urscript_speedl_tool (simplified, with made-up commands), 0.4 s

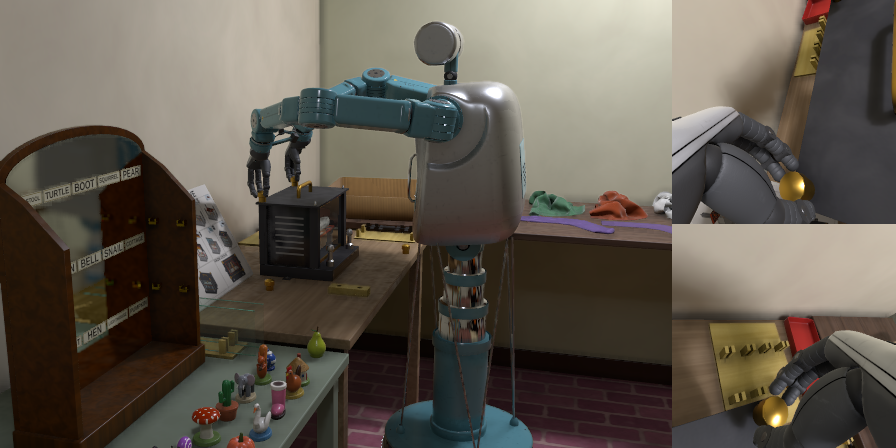R -132 396 2454, 7 98 -19, -36 20 91, 31, tips 16 23 124, 24 69 125, 7 69 125. L -215 397 2182, 10 98 -18, 51 -21 -83, 31, tips 17 -23 125, 24 -69 125, 6 -70 124. Base. Camera 644, 0 22 98, 100 0 0

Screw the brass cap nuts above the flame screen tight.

right: speedl(in_tool([0.003, 0.000, -0.001, 0.00, -0.42, -1.93]), a=5)
right: rq_move(163)
right: set_thumb([0.000, 0.000, 0.000])
right: set_index([0.000, 0.000, 0.000])
right: set_middle([0.000, 0.000, 0.000])
left: speedl(in_tool([-0.002, 0.003, 0.000, -0.01, 0.41, -1.92]), a=5)
left: rq_move(164)
left: set_thumb([0.000, -0.003, 0.000])
left: set_index([0.000, 0.000, 0.000])
left: set_middle([0.000, -0.004, 0.003])
set_base([0.000, 0.000, 0.000])
